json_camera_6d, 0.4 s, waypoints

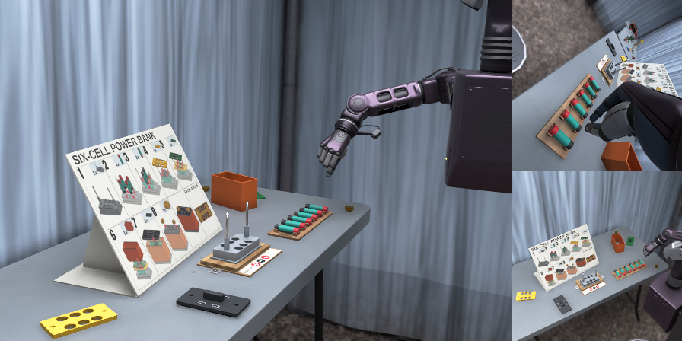R 204 5 1628, -29 89 35, -44 20 -87, 0, tips 13 32 104, 14 47 105, 5 37 63, -8 34 56, -18 33 50. Base. Camera 505, 3 -97 -23
{"arm": {"position": [0.204, 0.005, 1.628], "rotation": [0.848, 0.409, -0.338, -0.443, 0.196, -0.875], "gripper": 0.000, "thumb": [0.013, 0.032, 0.104], "index": [0.014, 0.047, 0.105], "middle": [0.005, 0.037, 0.063], "ring": [-0.008, 0.034, 0.056], "little": [-0.018, 0.033, 0.050]}, "base": [0.000, 0.000, 0.000]}

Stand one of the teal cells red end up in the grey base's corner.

{"arm": {"position": [0.210, 0.097, 1.648], "rotation": [0.848, 0.408, -0.339, -0.443, 0.195, -0.875], "gripper": 0.001, "thumb": [0.013, 0.032, 0.105], "index": [0.014, 0.048, 0.105], "middle": [0.005, 0.037, 0.063], "ring": [-0.009, 0.034, 0.056], "little": [-0.018, 0.033, 0.051]}, "base": [0.000, 0.000, 0.000]}
